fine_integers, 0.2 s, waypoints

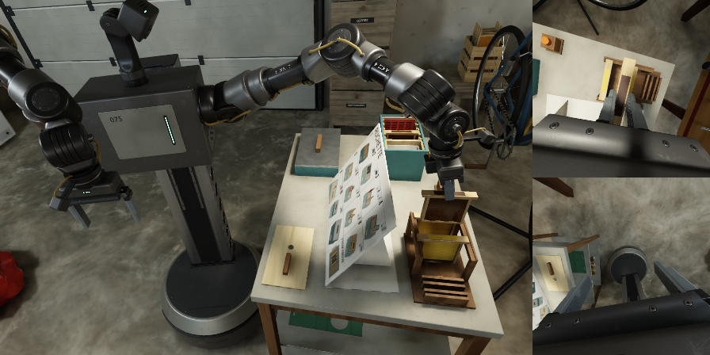R 457 -10 310, 0 0 -100, 0 -100 0, 110. L 414 792 240, 6 24 -97, 97 -23 0, 19. Base. Camera 1011 381 846, -77 -3 -64, 4 99 -10
45727,-963,31034,-31413,-1,21,11000,41395,79212,24034,-23276,-18463,-2970,1881,0,0,0

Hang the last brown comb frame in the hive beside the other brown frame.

45723,-1013,31008,-31414,-1,0,11000,35260,79998,24495,-23309,-18448,-2775,0,-12,-5,-5
